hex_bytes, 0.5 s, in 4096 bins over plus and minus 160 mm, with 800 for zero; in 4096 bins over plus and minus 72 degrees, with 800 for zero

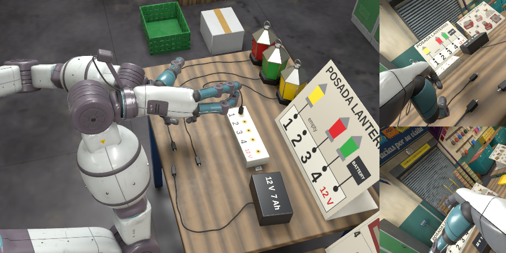R 41 611 656, 58 20 79, 81 -1 -59, 119, tips 21 -14 152, 30 130 154, 6 130 154. L -9 1094 942, 26 97 3, -97 26 1, 12, tips 24 -35 133, 26 -81 135, 9 -54 93. Base. Camera 1164, 1 76 64, 100 -1 0

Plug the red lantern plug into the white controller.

80080080080080080000080080080080080080080080080084AA0A89F6FDA2B645E6E800800800800800800800800800800800800
